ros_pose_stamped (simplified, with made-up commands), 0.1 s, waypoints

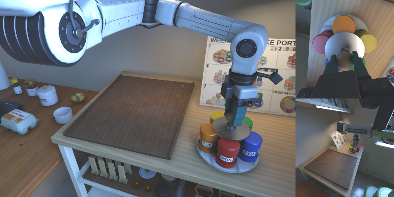R 600 -347 136, 0 0 -100, 90 44 0, 38. Base. Camera 51 -287 531, 79 31 -54, 33 -94 -5
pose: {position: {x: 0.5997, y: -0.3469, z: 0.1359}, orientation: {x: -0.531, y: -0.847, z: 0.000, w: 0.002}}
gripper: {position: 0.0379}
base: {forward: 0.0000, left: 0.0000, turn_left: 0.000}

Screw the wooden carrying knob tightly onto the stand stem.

pose: {position: {x: 0.5997, y: -0.3467, z: 0.1359}, orientation: {x: -0.716, y: -0.698, z: 0.000, w: 0.002}}
gripper: {position: 0.0005}
base: {forward: -0.0003, left: 0.0000, turn_left: 0.000}
